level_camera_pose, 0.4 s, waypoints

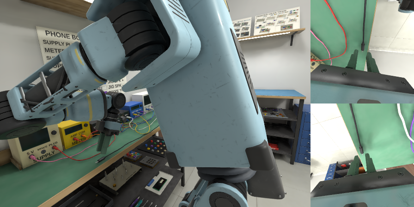R 115 295 1072, 23 91 36, -84 0 54, 20. L -236 296 533, -28 91 -31, 73 0 -68, 26. Base. Camera 1143, -1 22 98, 100 6 0
R529574518523591536416500554020 L441574383472591469573500432026 B500500500

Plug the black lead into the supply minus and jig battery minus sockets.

R528578517525591534419500559020 L441578384471590469572499430022
